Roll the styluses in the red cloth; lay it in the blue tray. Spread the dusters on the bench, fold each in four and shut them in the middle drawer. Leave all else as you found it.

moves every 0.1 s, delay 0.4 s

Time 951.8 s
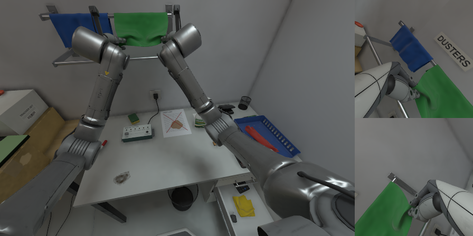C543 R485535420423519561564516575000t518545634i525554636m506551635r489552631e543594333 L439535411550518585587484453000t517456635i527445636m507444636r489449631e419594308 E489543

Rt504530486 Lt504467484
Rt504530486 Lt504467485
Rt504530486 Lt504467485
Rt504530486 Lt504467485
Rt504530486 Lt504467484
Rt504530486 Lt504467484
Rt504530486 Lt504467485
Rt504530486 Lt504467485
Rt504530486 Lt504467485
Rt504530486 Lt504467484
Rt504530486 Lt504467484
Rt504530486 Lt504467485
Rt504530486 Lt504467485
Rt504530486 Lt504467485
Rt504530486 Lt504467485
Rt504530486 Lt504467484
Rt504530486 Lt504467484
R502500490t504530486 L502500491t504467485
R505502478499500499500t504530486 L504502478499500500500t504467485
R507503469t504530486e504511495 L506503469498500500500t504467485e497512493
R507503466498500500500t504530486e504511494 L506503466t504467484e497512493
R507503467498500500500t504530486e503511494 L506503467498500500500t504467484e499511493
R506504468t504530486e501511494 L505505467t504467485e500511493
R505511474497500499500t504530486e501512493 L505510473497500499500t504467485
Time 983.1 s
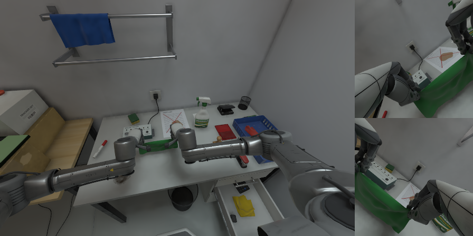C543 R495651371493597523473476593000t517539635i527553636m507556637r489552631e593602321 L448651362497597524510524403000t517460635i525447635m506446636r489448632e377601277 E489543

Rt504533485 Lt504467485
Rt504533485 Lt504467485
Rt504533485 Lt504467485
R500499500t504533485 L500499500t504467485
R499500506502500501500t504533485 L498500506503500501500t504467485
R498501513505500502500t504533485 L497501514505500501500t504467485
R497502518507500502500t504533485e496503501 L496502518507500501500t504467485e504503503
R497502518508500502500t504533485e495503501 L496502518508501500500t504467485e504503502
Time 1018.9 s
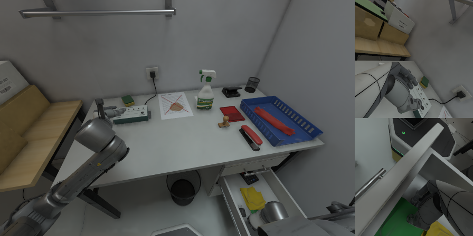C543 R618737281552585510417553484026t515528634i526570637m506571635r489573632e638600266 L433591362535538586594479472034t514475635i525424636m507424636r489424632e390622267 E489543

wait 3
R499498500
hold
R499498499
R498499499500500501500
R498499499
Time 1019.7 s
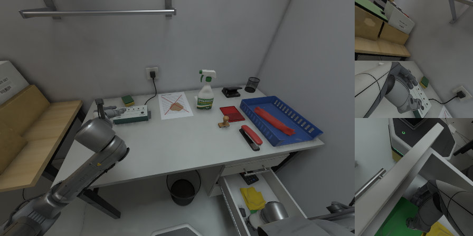C543 R618737281552585510417553484038t514524634i525578636m506578635r489578631e638600266 L433591362535538586594479472034t514475635i525424636m507424636r489424632e390622267 E489543

R498499499500500501500
R498498499
R498498499
hold
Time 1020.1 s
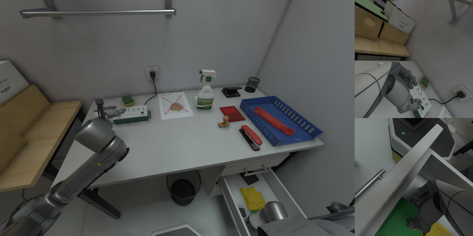C543 R618737281552585510417553484038t514524634i525578636m506578635r489578631e638600266 L433591362535538586594479472034t514475635i525424636m507424636r489424632e390622267 E489543

hold
R499499500
hold
hold
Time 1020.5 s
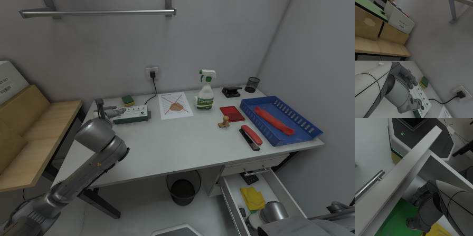C543 R617737281551585510416552484038t514524634i525578636m506578635r489578631e638600266 L433591362535538586594479472034t514475635i525424636m507424636r489424632e390622267 E489543

hold
R499493499500500501500
R499487499500500502500
R499484499499500503500
R498486499
R499490500500500501500
hold
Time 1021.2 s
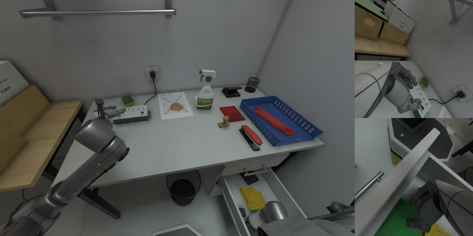C543 R616735281550586510416551484038t514524634i525578636m506578635r489578631e638599266 L433591362535538586594479472034t514475635i525424636m507424636r489424632e390622267 E489543

hold
hold
R501487501500501503500
R502475503499503505500
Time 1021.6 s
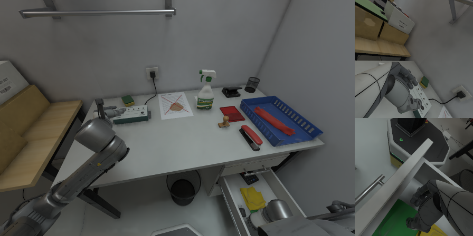C543 R616731281548587509414549484038t514524634i525578636m506578635r489578631e641594267 L433591362535538586594479472034t514475635i525424636m507424636r489424632e390622267 E489543

R502468505499503505500
R501469504499503505500
R502469504499503506500
R502469505499504506500
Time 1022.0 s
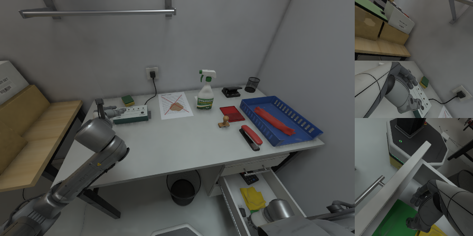C543 R616728281546588509413547484038t514524634i525578636m506578635r489578631e642593267 L433591362535538586594479472034t514475635i525424636m507424636r489424632e390622267 E489543

R499468508499506507500
R496467510500507508500
R495467511500508508500
R494467511500508508500
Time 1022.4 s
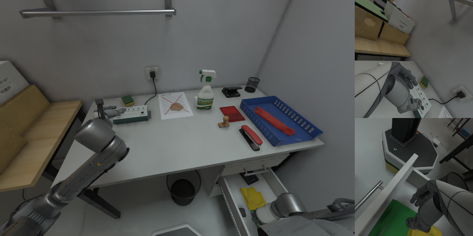C543 R617715283539592505409540488038t514524634i525578636m506578635r489578631e646580269 L433591362534537586594479472034t514475635i525424636m507424636r489424632e390622267 E489543

R494467512499508508500
R494469510499508508500
R496479507
R498492501500502502500
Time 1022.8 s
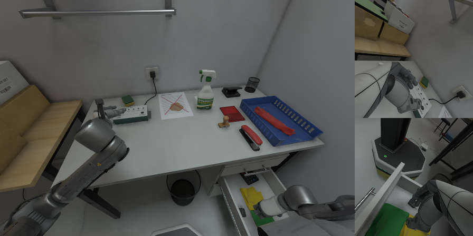C543 R615702287529596502404529497038t514524634i525578636m506578635r489578631e648567271 L433591362534537586594479472034t514475635i525424636m507424636r489424632e390622267 E489543

R499499499 L500499499
hold
hold
hold
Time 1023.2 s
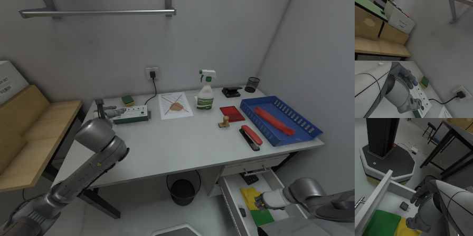C543 R613692291521598499402521505038t514524634i525578636m506578635r489578631e649556274 L433591362534538586594479472034t514475635i525424636m507424636r489424632e390622267 E489543

hold
R498499499
hold
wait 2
R500498499 L499498499
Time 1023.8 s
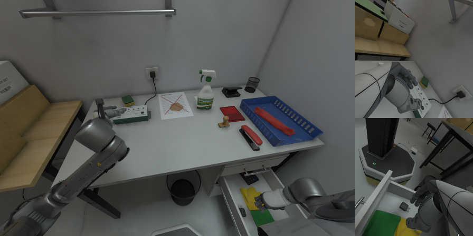C543 R612692291521598499402521505038t514524634i525578636m506578635r489578631e648556274 L433591362535538586594479472034t514475635i525424636m507424636r489424632e390622267 E489543

R500494499e500495502 L499494499e500494500
R500488499e499489502 L499488499e500488500
R499481499e500483501 L499481498e500482500
R499477499e500478501 L499477498e501479502
R500472499e500473501 L500471499e502476505
